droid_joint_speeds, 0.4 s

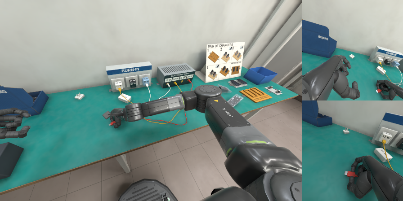R joints 84 26 -97 107 -142 53 -83, 483 56 -4, -7 42 -91, 99 17 0, 3, tips 18 33 106, 23 59 108, 6 44 67, -10 40 60, -21 40 54. L joints 88 98 -80 130 81 -30 77, 440 289 190, 27 -74 -61, -94 -34 0, 29, tips 16 -17 107, 16 -77 108, 7 -44 74, -10 -40 66, -21 -40 60. Torso joints 214. Base. Head -19 39. Camera 132 -25 502, 66 -25 -71, -32 -95 4

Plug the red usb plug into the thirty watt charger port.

[0.18, 0.02, 0.06, 0.09, 0.19, 0.13, 0.01, 1.00, 0.001, -0.002, 0.003, 0.000, 0.001, -0.001, 0.000, 0.003, -0.007, 0.000, 0.004, -0.007, -0.001, 0.004, -0.005, 0.00, 0.00, 0.00, 0.00, 0.00, 0.00, 0.00, 0.70, 0.000, 0.000, 0.000, 0.000, 0.000, 0.000, 0.000, 0.000, 0.000, 0.000, 0.000, 0.000, 0.000, 0.000, 0.000, -0.001, 0.000, 0.000, 0.000, 0.00, 0.00]
